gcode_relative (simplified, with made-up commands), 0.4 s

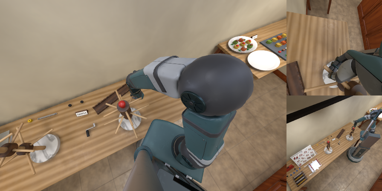R 227 399 1100, -7 60 -80, 10 -79 -60, 6, tips 15 36 125, 25 57 125, 8 57 126. Base. Camera -5 200 1737, 38 19 -90, 45 -89 0

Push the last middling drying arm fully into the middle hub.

G91 G1 X0.9 Y0.7 Z-0.1 A0.0 B0.0 C0.3 S12.6
M100 (thumb) -0.9 -26.0 8.6
M100 (index) 2.2 13.9 3.7
M100 (middle) 2.9 16.8 6.5
